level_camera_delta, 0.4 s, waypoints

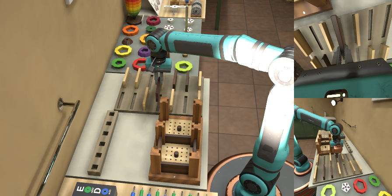R 10 1005 1240, 0 100 0, -99 0 15, 11. Camera 1928, -3 66 75, 100 5 0

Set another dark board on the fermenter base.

R503412448500500500489
